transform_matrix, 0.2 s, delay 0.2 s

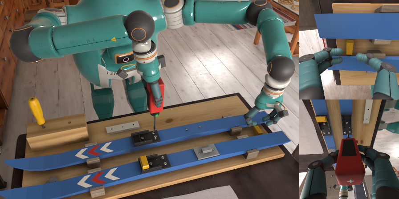R 504 38 235, -4 18 -98, -100 -2 4, 35, tips 0 -26 145, 12 26 147, -12 26 147. L 551 406 63, -1 0 -100, -5 -100 0, 29, tips 0 24 130, 12 -22 131, -12 -23 131. Base. Camera 1081 -134 740, -73 20 -65, 26 96 -1
right matrix: 0.012 -0.999 -0.043 0.504 -0.983 -0.019 0.181 0.038 -0.181 0.040 -0.983 0.235; gripper: 0.035; thumb: 0.000 -0.026 0.145; index: 0.012 0.026 0.147; middle: -0.012 0.026 0.147
left matrix: 0.999 -0.048 -0.007 0.551 -0.048 -0.999 -0.002 0.406 -0.007 0.002 -1.000 0.063; gripper: 0.029; thumb: 0.000 0.024 0.130; index: 0.012 -0.022 0.131; middle: -0.012 -0.023 0.131
base: 0.000 0.000 0.000

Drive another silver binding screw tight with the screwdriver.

right matrix: 0.003 -1.000 -0.026 0.512 -0.983 -0.007 0.182 0.037 -0.182 0.025 -0.983 0.248; gripper: 0.021; thumb: 0.000 0.010 0.127; index: 0.012 -0.003 0.135; middle: -0.012 -0.004 0.135
left matrix: 0.999 -0.048 -0.006 0.550 -0.048 -0.999 -0.002 0.406 -0.006 0.002 -1.000 0.063; gripper: 0.030; thumb: 0.000 0.025 0.130; index: 0.012 -0.023 0.131; middle: -0.012 -0.022 0.131
